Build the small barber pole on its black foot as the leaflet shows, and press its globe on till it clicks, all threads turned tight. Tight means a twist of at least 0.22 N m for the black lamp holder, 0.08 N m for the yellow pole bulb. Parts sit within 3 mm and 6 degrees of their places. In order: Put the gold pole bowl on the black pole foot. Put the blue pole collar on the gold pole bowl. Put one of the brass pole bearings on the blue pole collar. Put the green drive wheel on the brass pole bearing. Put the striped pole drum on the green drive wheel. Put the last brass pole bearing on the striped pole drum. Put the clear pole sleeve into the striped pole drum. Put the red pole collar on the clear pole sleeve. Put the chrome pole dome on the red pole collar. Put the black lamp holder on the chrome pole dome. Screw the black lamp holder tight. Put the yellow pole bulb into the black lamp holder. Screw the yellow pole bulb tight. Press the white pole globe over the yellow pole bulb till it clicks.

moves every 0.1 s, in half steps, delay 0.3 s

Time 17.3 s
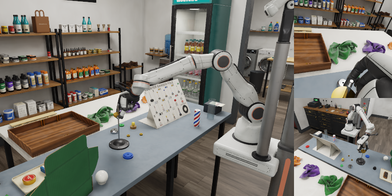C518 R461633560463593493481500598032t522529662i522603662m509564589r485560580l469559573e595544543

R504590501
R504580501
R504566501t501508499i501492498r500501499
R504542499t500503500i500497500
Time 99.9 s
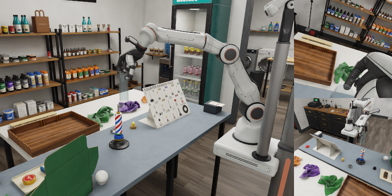C518 R469573565479597485445501583030t522531660i523601660m509564589r486561580l469559572e607535549

R483524489499500504500
R494542496
R502550499499500503500
R504546501
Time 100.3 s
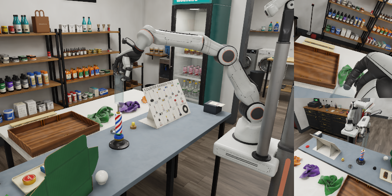C518 R463576561475596486445498583030t523531660i523601660m509564589r486561580l469559572e603538548

R506536500
R504526501
R504520501
R504520501
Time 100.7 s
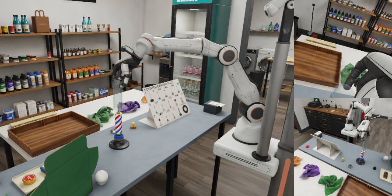C518 R463586561474595485445498583030t523531660i523601660m509564589r486561580l469559572e605536548

R504516501
R504506499
hold
hold
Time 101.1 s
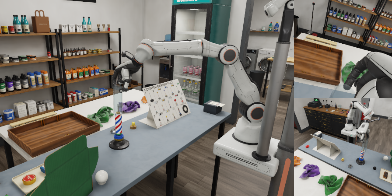C518 R463591561474595485445498583030t523531660i523601660m509564589r486561580l469559572e605536548

hold
hold
hold
R507496502
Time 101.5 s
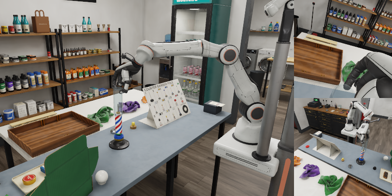C518 R463592561474595485445498583030t523531660i523601660m509564589r486561580l469559572e606536548

hold
hold
R502496499
hold
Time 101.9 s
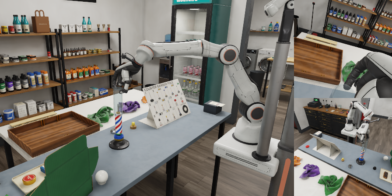C518 R463592561474595485445498583030t523531660i523601660m509564589r486561580l469559572e606536548

R504500499
R504518501
R504538501
R504558501
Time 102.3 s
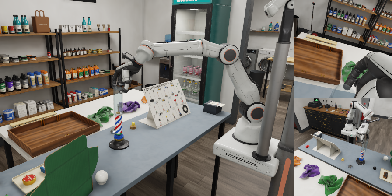C518 R463592561474595485445498583030t523531660i523601660m509564589r486561580l469559572e606536548

R504568501
R503572501
R504572501
R504570501
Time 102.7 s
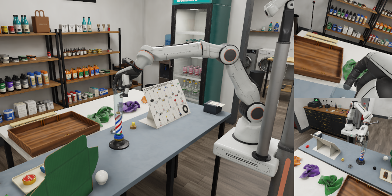C518 R463602561474595485445498583030t523531660i523601660m509564589r486561580l469559572e606536548

R504564499
R504548499
R504530501t500507499
R504520501
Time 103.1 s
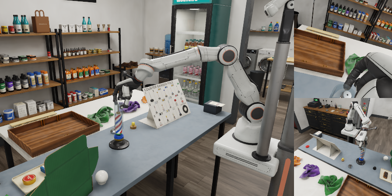C518 R463618561474595485445498583030t523531660i523601660m509564589r486561580l469559572e603537548

R503516501
R502508499
hold
hold
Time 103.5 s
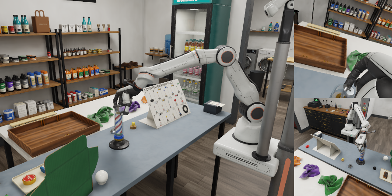C518 R463625561474595485445498583030t523531660i523601660m509564589r486561580l469559572e602538548

hold
R503498501t500504499i500497499
Rt500500499i500499500
Rt499499502i500501502
Rt496499504i499501504
Rt497499505i499502505
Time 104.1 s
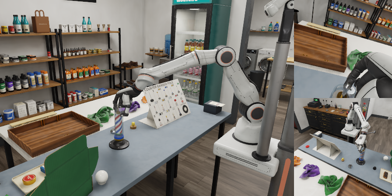C518 R463626561474595485445498583031t522530660i523602660m509564589r486561580l469559572e602538548

Rt497498506i499502506
Rt502498505i500503506
Rt502497505m500500502r500499501l500499501
Rt502497502i500502502m500499508r500496504l501498505
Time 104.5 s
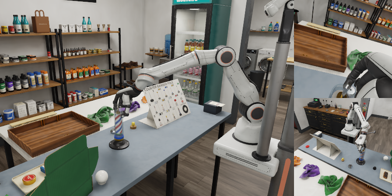C518 R463626561474595485445498583035t519528666i521604667m509564589r486561580l469559572e602538548

Rt501498500i500502500m500497510r500496506l500498504
R504486501t501501496m500499513r500498512l501497511
R504466501t500505496i500497500m500500507r500500509l501498507
R509448507t500501496i500499496m500501505r500500506l501499506
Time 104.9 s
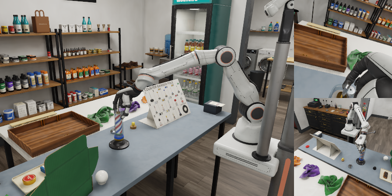C518 R463626561474595485445498583039t521524670i522608671m509561599r486557585l469557577e602538548

R521442522t500502500i500498499m500500501l500500501
R536446542498500501500t500505500i500495499m500500497r500501497l500501498
R551446565t500499499i500501498m500500501r500500501l500500501
R560452578498498501500l501500501
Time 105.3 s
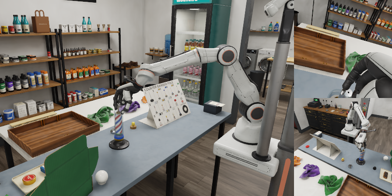C518 R466616564474595485445498583035t522528666i522606669m509562605r486557593l470555584e605536548

R565460585
R568470588498500501500
R568476590
R568480588
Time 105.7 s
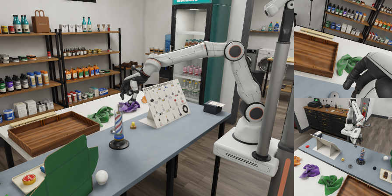C518 R478607581473595484444498583036t522527665i522607666m509562606r486557594l470555584e617530552

R567482591500500500500
R566484589
R568484590
R570482588500500500500
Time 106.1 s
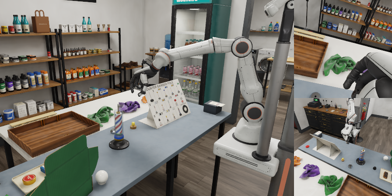C518 R490603598472595483444499583037t522526665i522607666m509562606r486557594l470555584e628527555

R570484590
R570484590
R570486588500500500500
R570486588
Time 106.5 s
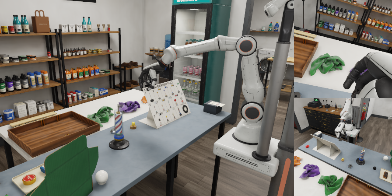C518 R506600620472594482443499582037t522526665i522607666m509562606r486557594l470555584e635525557

R570486588
R570486588
R569486586
R569486586500500500500
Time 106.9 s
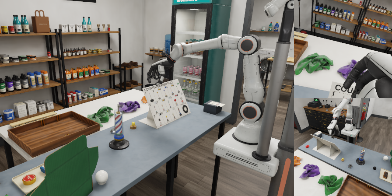C518 R519597637472594482443499582037t522526665i522607666m509562606r486557594l470555584e638525559

R572486587
R572488589
R572492587500502500500
R571494585
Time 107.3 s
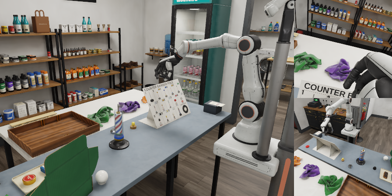C518 R533595656472594481443499582037t522526665i522607666m509562606r486557594l470555584e639526564

R571496585500500500500
R570500588
R570504590
R569508586
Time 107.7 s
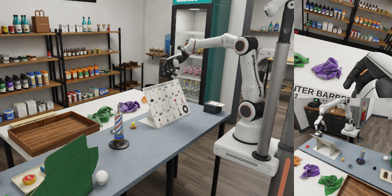C518 R548593675471594481443500582037t522526665i522607666m509562606r486557594l470555584e638528573

R571512585501500502500
R568516584
R566522583
R566530583498502501500
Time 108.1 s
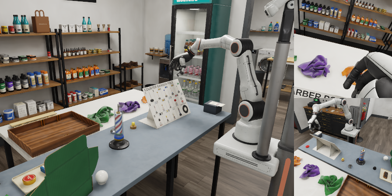C518 R565596697471594480443500582037t522526665i522607666m509562606r486557594l470555584e639533586

R564540583
R556550578501500502500
R547564572
R536576566
